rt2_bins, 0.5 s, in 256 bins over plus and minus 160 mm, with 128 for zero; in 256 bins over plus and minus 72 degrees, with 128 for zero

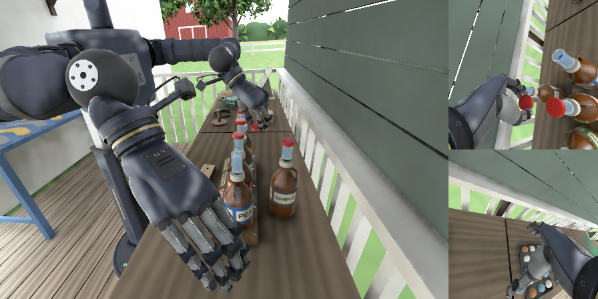R 631 -441 348, 0 0 -100, 95 -30 0, 96, tips 15 -26 115, 21 120 115, 4 120 116, -13 121 113, -28 116 93. L 594 1 332, 17 28 -95, -86 52 0, 30, tips 15 -24 124, 24 -69 125, 6 -70 125, -10 -43 56, -22 -41 51. Base. Camera 752 -597 583, -37 80 -48, 92 39 -6

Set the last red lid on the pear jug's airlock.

0 128 128 128 128 128 128 0 128 128 128 128 128 128 128 128 128 128 128 128 128 128 128 110 34 136 138 122 101 215 128 128 128 128 128 128 128 128 128 128 128 128 128 128 128 128 128 128
